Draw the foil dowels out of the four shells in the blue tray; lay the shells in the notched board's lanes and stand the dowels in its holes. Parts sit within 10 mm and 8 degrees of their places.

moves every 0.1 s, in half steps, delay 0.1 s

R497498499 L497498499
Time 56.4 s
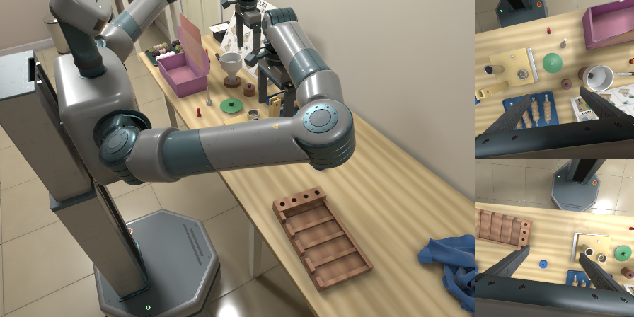C546 R522648441500600500457500590128e535594358 L506657550500600500457500590128e427602581

R497494499 L499494498
R497482499e501488502 L499482498e505486497
R499466498e501470502 L499464498e505470497
R499448498e501454502 L497446499e504452498
R497432499e499442503 L497432499e505442497
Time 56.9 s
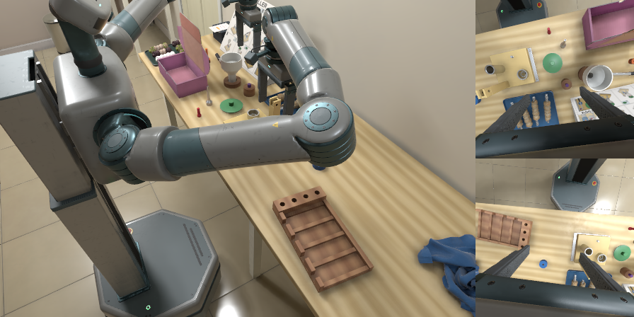C546 R522646441500600500457500590128e534593358 L506655550500600500457500590128e427600581

R497432499e502444504 L497432499e505442497
R497434499e502442504 L497434499e505442497
R499440498e502444504 L497440499e505444497
R499444498e501446502 L499444498e504446498
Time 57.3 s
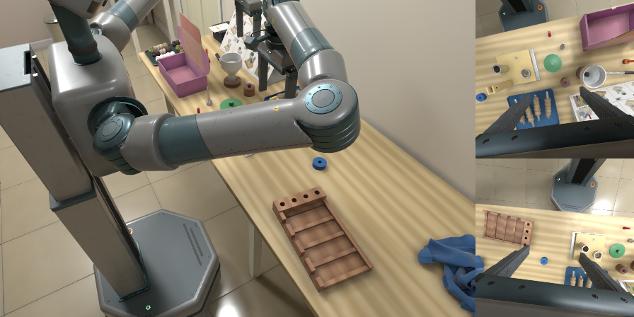C546 R522636441500600500457500590128e534583358 L506645550500600500457500590128e427591581

R499446498e501450502 L497446499e504448498
R497448499e501452502 L497446499e505450497
R497450499e502454504 L497448499e505452497
R497450499e502454504 L497450499e506454499
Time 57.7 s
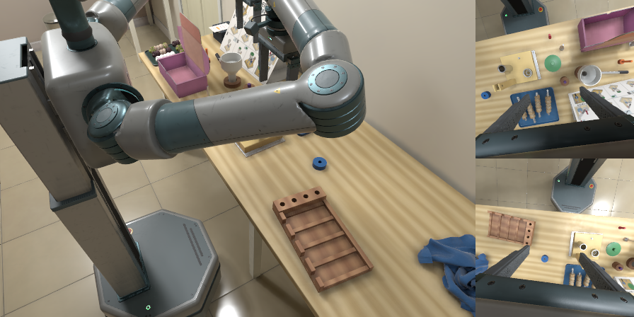C546 R523628441500600500457500590128e534575358 L506636550500600500457500590128e427582581

R497456499e503456503 L499456498e504456500
R497468499e504466500 L499470498e504466500
hold
hold
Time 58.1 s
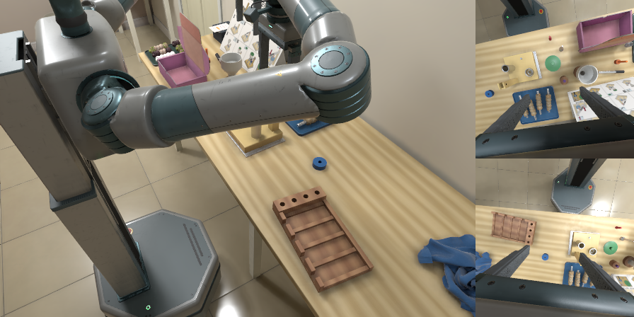C546 R522621441500600500457500590128e534567358 L506629550500600500457500590128e427575581

hold
R499498498
hold
L497496497
hold
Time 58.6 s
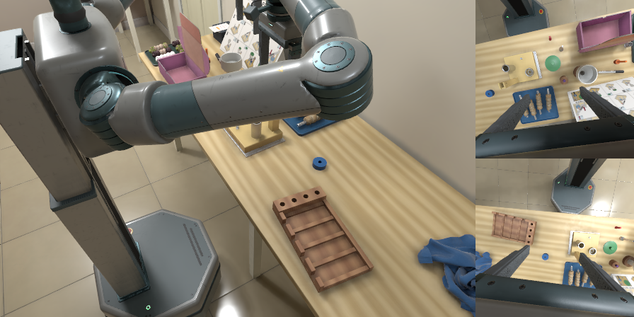C546 R523620441500600500457500590128e535566358 L506629550500600500457500590128e427574581

B499500497
B498501490
B496501480
B494502470
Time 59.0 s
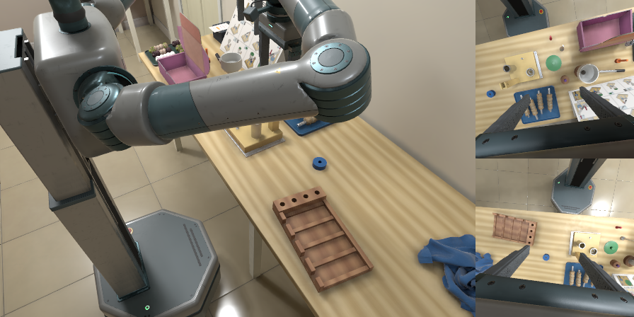C546 R522620439500600500459500591128e533566356 L507629548500600500459500591128e429574581

L498496496 B492502460
B491503451
B489504443
B487505436
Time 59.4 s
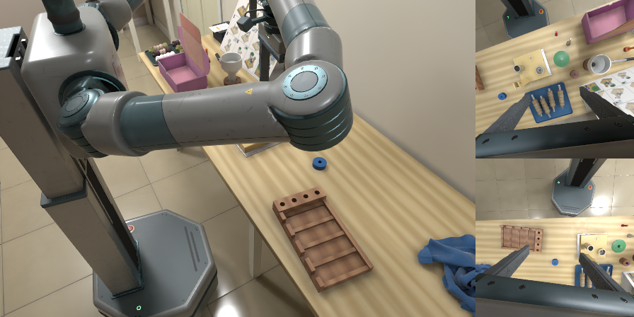C546 R519620422500600500470500596128e522566341 L518629533500600500470500596128e442574576

B486505430
B486505425
B485506420
B484506417
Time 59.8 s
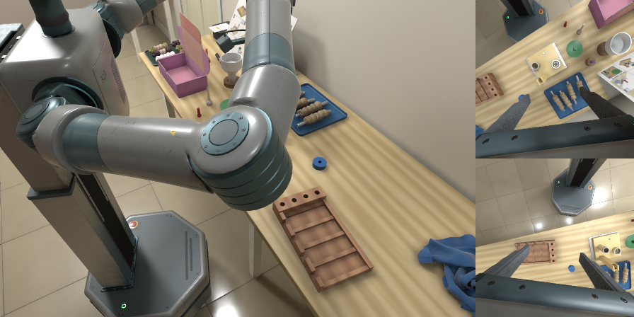C546 R510620396500600500490500600128e497566317 L531629505500600500490500600128e465573563

B483506415
B483506414
B483506414
B484506416
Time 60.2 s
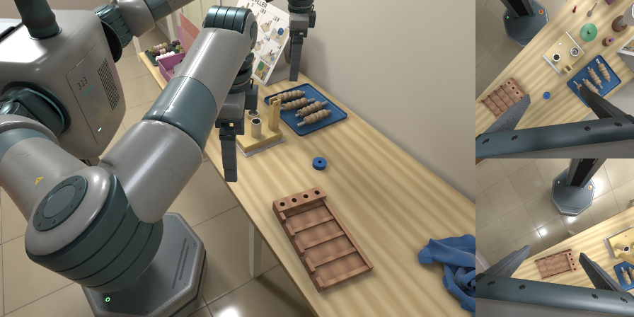C546 R492620368500600500515500599128e461566295 L539629468500600500515500599128e489573541

B485506420
B485506424
B486505428
B487505434
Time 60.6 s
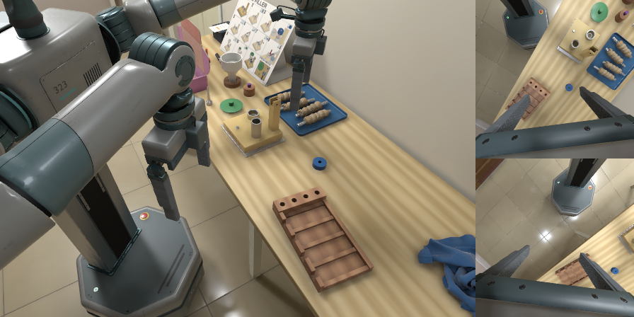C546 R470620347500600500537500593128e422566282 L539629434500600500537500593128e506573515

B489504441
B490503450
B492502458
B494502468
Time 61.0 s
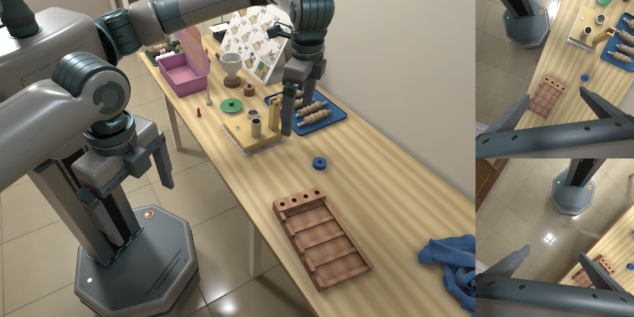C546 R451620335500600500552500586128e392566279 L533629410500600500552500586128e515573494

B496502477
B497501487
hold
hold
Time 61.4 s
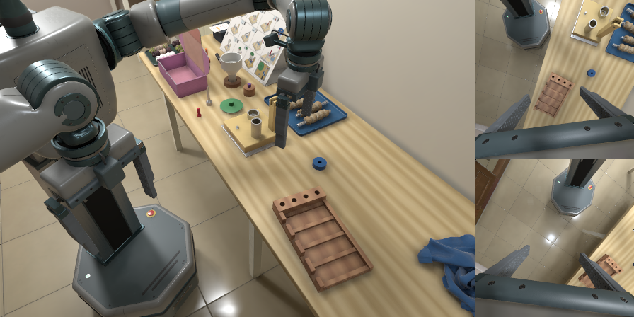C546 R444620331500600500557500582128e379566279 L530629401500600500557500582128e518573485

hold
hold
hold
L496504524501510502460
L496510548503520503460
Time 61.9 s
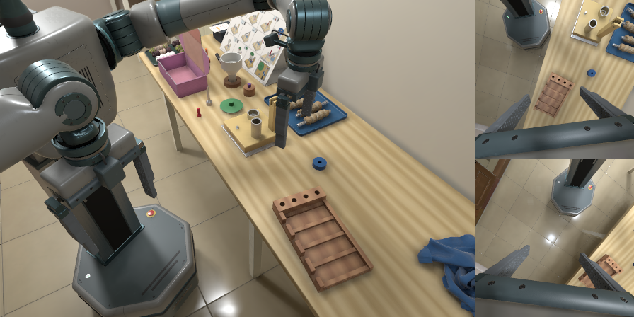C546 R445620332500600500556500583128e379566279 L530629401500600500556500583128e517573485

L495522588505536506460
L493530618508550507460
L493536642509560509460
L491540652510564508477e480534610
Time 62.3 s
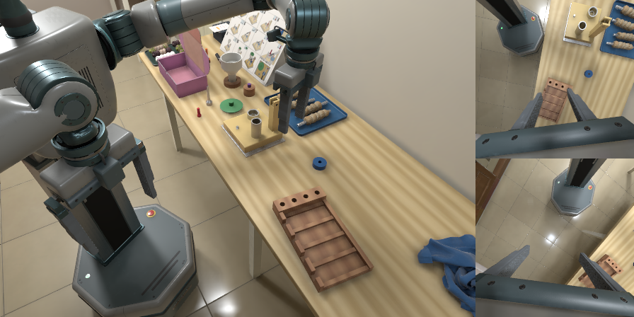C546 R444620331500600500556500583128e379566279 L530632412498600503568500573048e517576493

L491540656512566508500
L491540656514566507500
L491540656513566505500
L491540656515566504500
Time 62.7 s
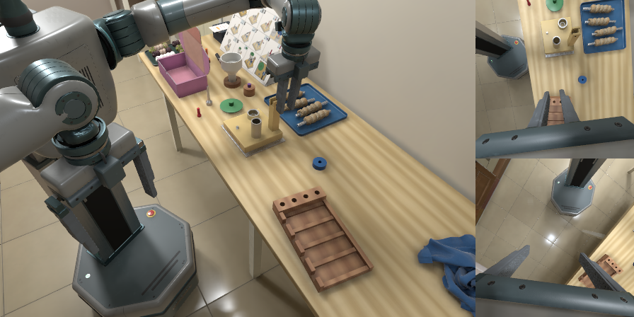C546 R445620332500600500556500583128e379566279 L529638436496599509590500545025e513582512

L491540656515566504500
L491540656516566501500
L491538656516566501500
L490540654515566500500
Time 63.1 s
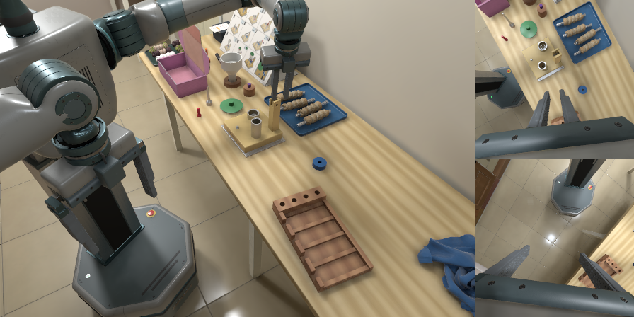C546 R445620332500600500556500583128e379566279 L528645460499598518599499510025e505588530

L492540654514566498500
L492540654514566498500
L493542651515566495500
L492546649515566495500
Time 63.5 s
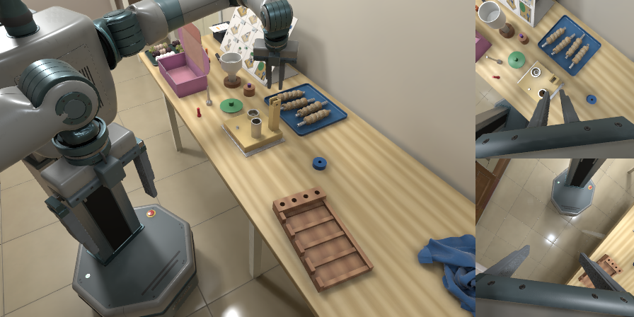C546 R445620332500600500556500583128e379566279 L527651481506597523598499479025e492594548

L493550647515566493500
L494554644512566492500e358536598
L497560640511566491500e347538593
L497568636511564491500e343534584
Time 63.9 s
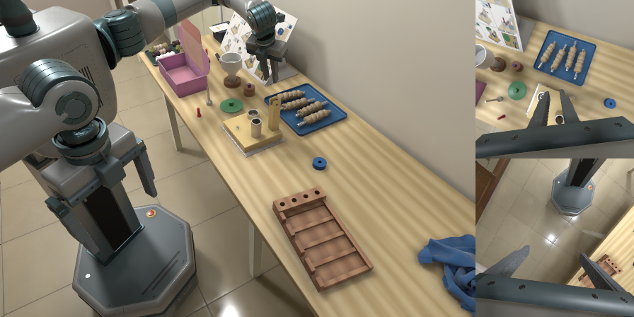C546 R445620332500600500556500583128e379567279 L526660508519595526582500442025e473599565

L499576631510564489500e339526572
L499588622510564489500e346520558
L501598612508558488500e362512544
L504608599506550489500e392510528
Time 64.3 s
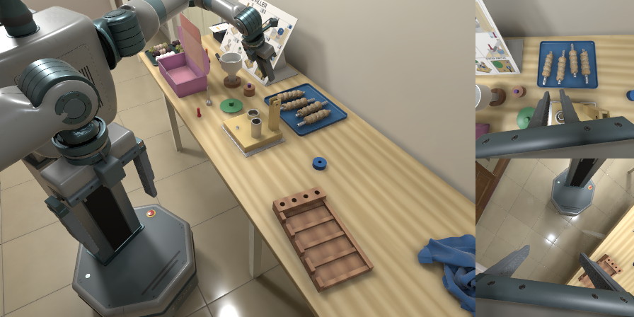C546 R445620332500600500556500583128e379567279 L526672528532592522557500418025e448604577

L506616579505538491500e432508516
L506616557502526495500e468508508
L507602534e500510500
L504578518e514512496
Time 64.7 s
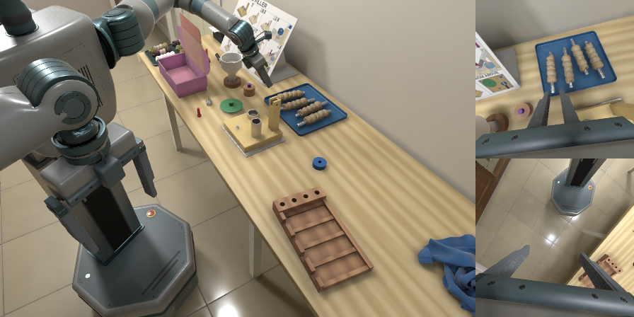C546 R444620332500600500556500583128e379567279 L527690542541590516536500407025e434606580

L503544507
hold
hold
L497500499
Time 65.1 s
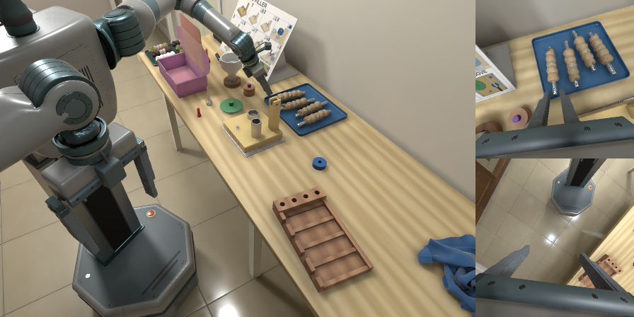C546 R445620332500600500556500583128e379567279 L528700545542590515534500406025e435607580

hold
L497498499
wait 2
L496496500
L495494498
hold
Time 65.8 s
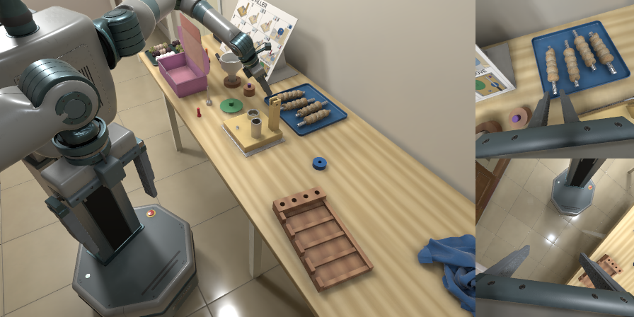C546 R445620332500600500556500583128e379567279 L528700545542590515534500406025e435607580

hold
hold
L506512504502502499500
L514528507
L522552510
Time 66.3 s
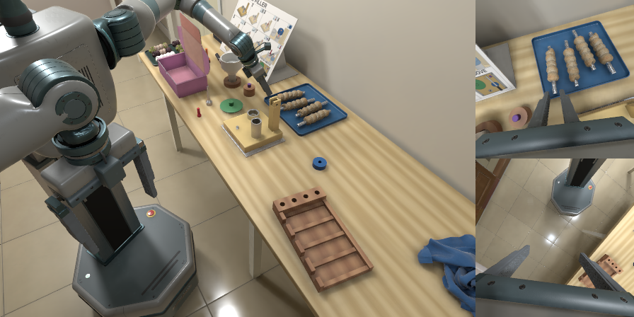C546 R445620332500600500556500583128e379567279 L528700544542590515534500406025e435607580

L523566511500502500500e545508488
L519562509e545504488
L510550507e535500490
L503528503
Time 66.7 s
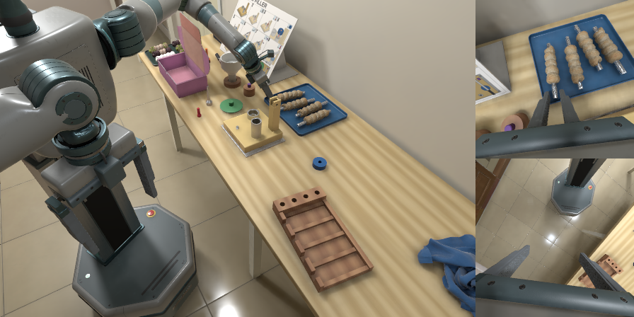C546 R445620332500600500556500583128e379567279 L531709546542590515533500406025e441608578

hold
hold
L497498499500500500496
hold
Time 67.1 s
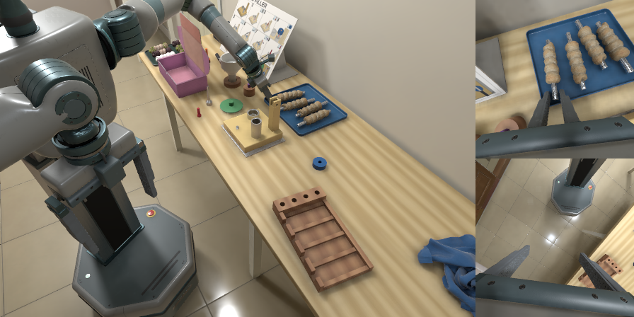C546 R445620332500600500556500583128e379567279 L532713547542590515533500406025e444607578

L497498499500500500496
hold
L497498499500500500496
hold
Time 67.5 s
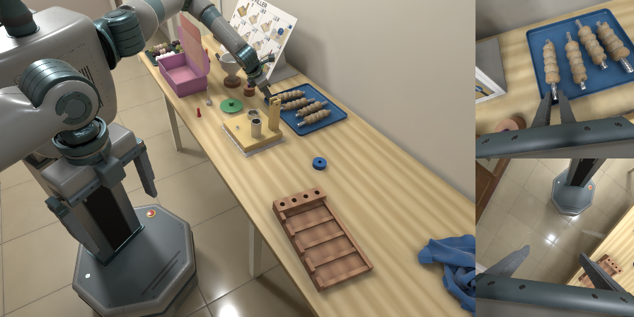C546 R445620332500600500556500583128e379567279 L532713546542590515533500406017e444607578

L498496501500500500496
hold
L498496501499500498496
L497498499
hold
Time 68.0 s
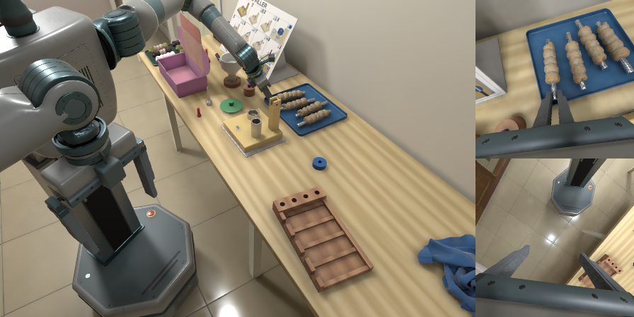C546 R445620332500600500556500583128e379567279 L532713547542590514533500406013e444607578

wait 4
L499498498
hold
hold
hold
L498474501
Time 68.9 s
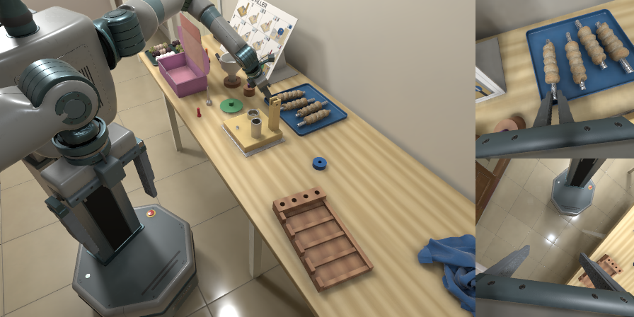C546 R445620332500600500556500583128e379567279 L532713546542589514533500406013e444607578

L500448500
L499406498e464484512
L497376495e456482514
L496354486e459486510
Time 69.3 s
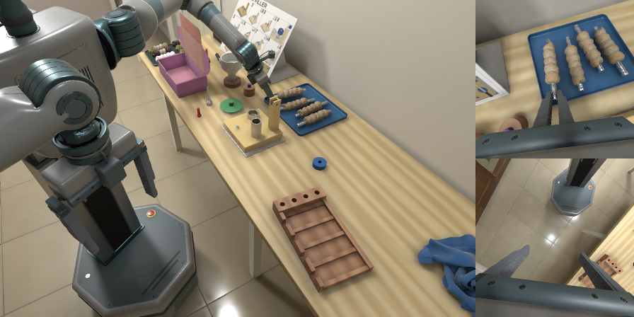C546 R445620332500600500556500583128e379567279 L533707546542590514533499406013e442606578

L496346478e468482508
L496348462e487488501
L495354447e504488500
L495362427e528490494
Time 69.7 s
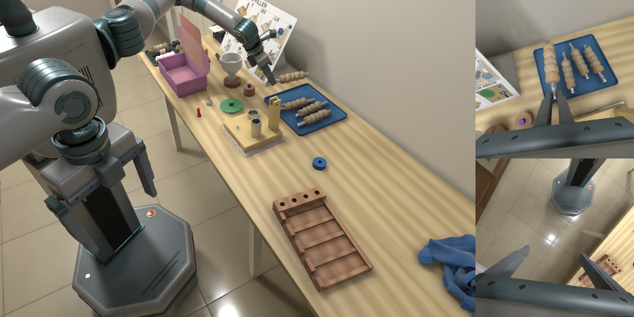C546 R445620332500600500556500583128e379567279 L532685543542590514533499406013e435603580

L494376410e551492487
L491390390e576494478
L490408374e599494467
L492430363
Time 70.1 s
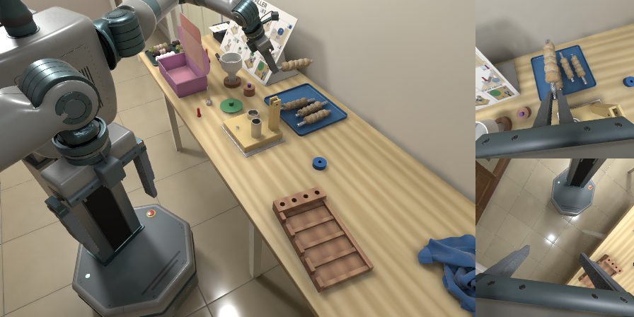C546 R445620332500600500556500583128e379567279 L532665531542590514533499406013e441602579

L492448354
L491464348501498502500
L490476344
L489488342
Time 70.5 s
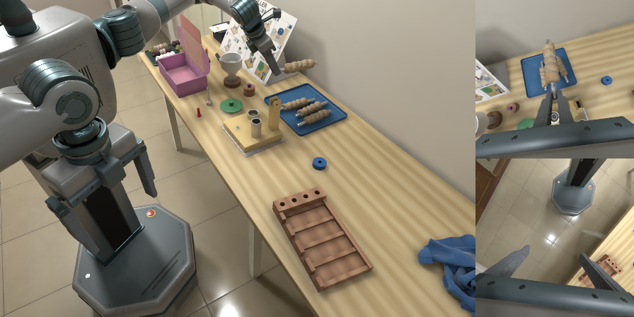C546 R445620332500600500556500583128e379566279 L531655509542589515533500406013e460600572

L490494344
L487496343
L487498343
L489498342e629484359
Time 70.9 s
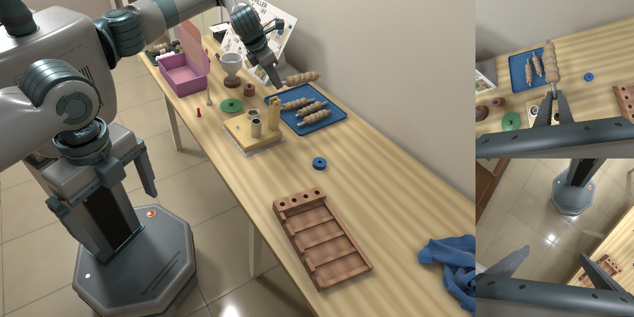C546 R445620332500600500556500583128e379566279 L530654484541590515534500406013e483597557

L489498342e619480348
L491496341
L490496344
L489496342
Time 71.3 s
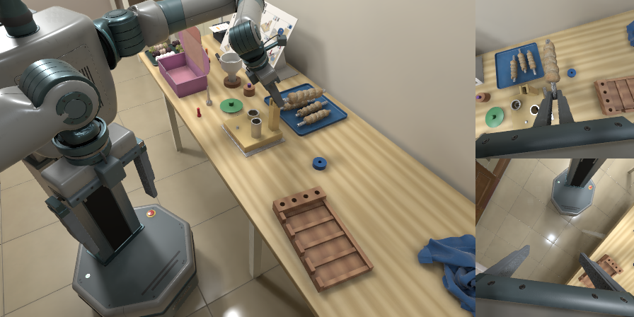C546 R445620332500600500556500583128e379567279 L529654460541590515534501406013e503595534

L487498343
L487500343e557476328
L489504342e545472330
L490510344e533472333
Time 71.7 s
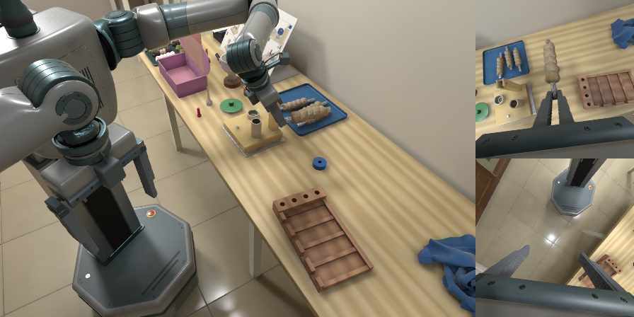C546 R445620332500600500556500583128e379567279 L528654435541590516534501406013e515593508

L489522347e521474336
L490536350497500499500e511488338
L491550357e503502344
L492572367
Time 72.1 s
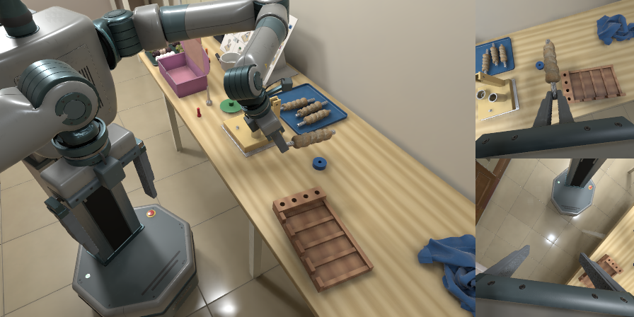C546 R445620332500600500556500583128e379566279 L527656414541590516534501406013e520588482

L491590381
L494612401
L495628423
L495634447
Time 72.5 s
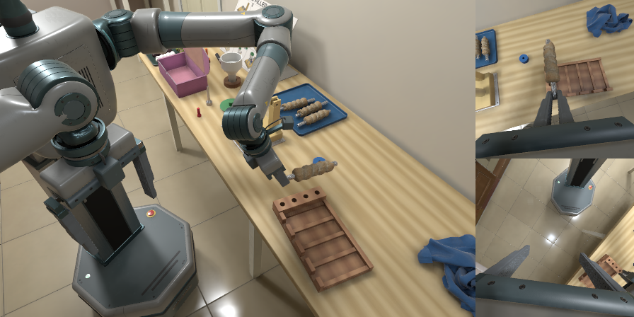C546 R444620331500600500556500583128e379566279 L526670391541590516535501406013e520594461

L496630467
L497610484
L497584495
L500550500
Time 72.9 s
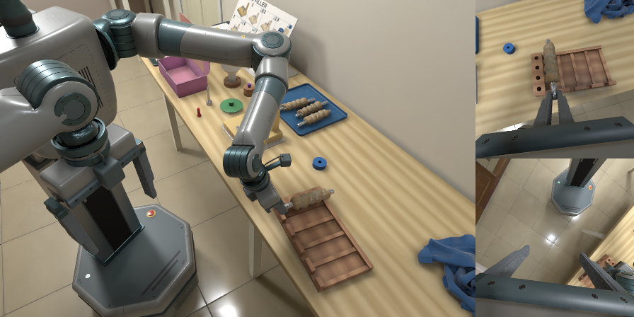C546 R444620331500600500556500583128e379566279 L526690383541590515534500406013e518607452

L499526503
hold
hold
hold
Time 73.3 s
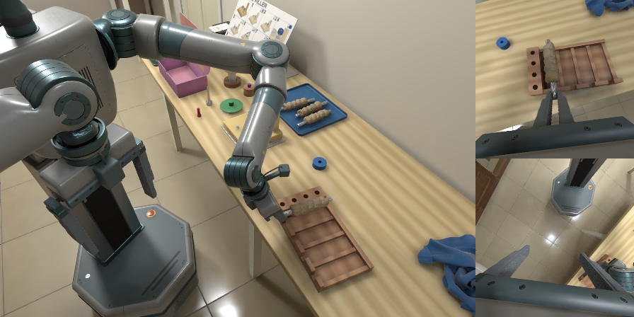C546 R444620331500600500556500583128e379566279 L526697383541590515534500406013e517611452

hold
hold
L499498503502498499500
L500498504
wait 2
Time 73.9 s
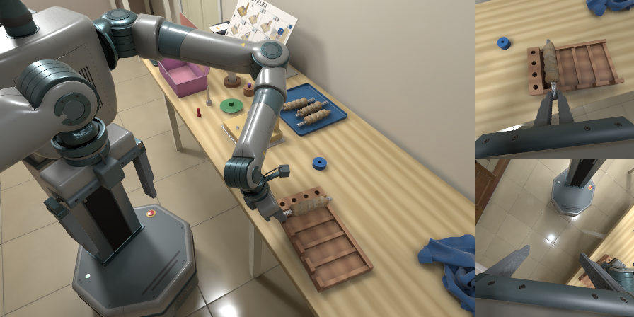C546 R444620331500600500556500583128e379566279 L526697383541590516535500406013e517611452

hold
L499510503
L501524502497500499500
L501540502e497520497
L498548501
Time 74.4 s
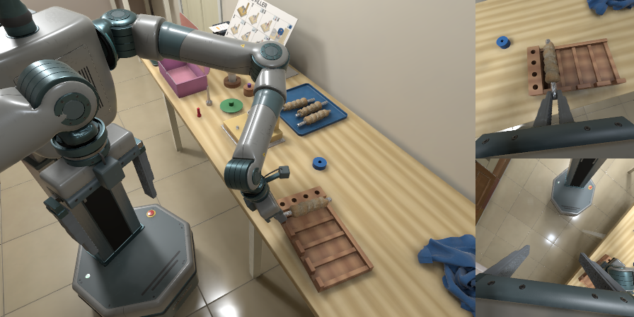C546 R444620331500600500556500583128e379566279 L526699383541590516535500406013e517612452

L493546499
L488540499
L488534499
L491530500
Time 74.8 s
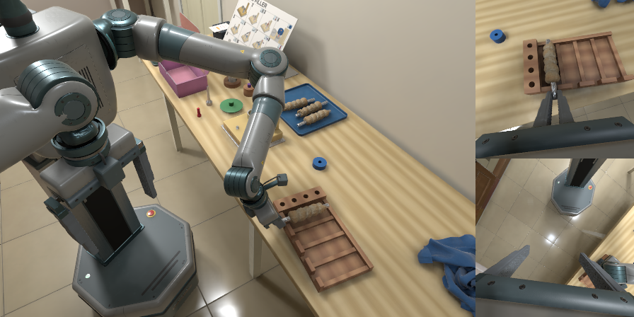C546 R444620331500600500556500583128e379566279 L526706383542590515535500406013e516616451

L496524500
L496516500
L484508494
L464502488
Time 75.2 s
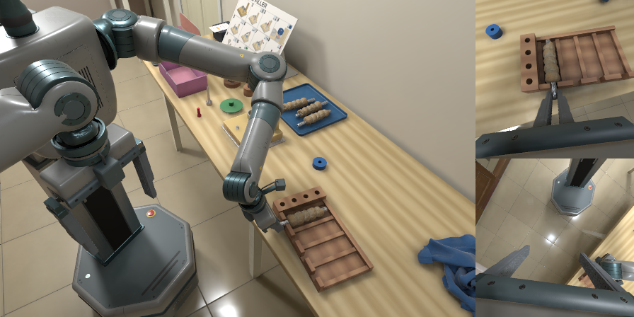C546 R444620331500600500556500583128e379566279 L525710383542590515535499406013e516618450

L433500478
L406498468
L387498460
L379498457
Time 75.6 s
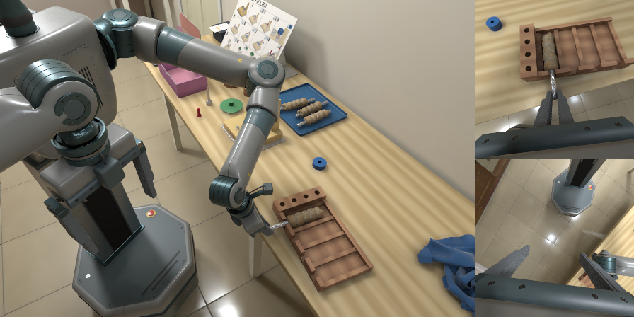C546 R444620331500600500556500583128e379566279 L515711379542590515535499406013e514620445

L381498458e464520422
L391498464e464518426
L412498472e470512439
L436498481
